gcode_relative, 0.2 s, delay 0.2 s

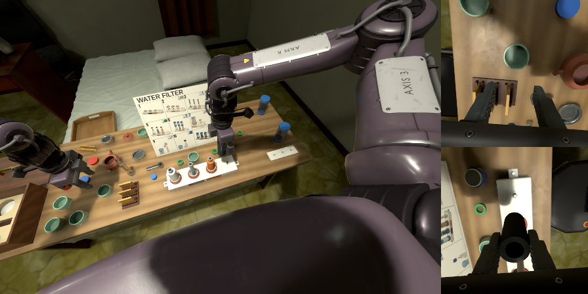R 435 -130 992, 0 0 -100, -100 0 0, 33. L 476 382 931, 0 0 -100, 100 0 0, 47. Base. Camera 123 -21 1483, 51 -17 -84, -31 -95 0

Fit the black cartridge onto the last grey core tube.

T1 G91 G1 X-0.6 Y45.6 Z-0.7 A0.0 B0.0 C0.0 S26.7
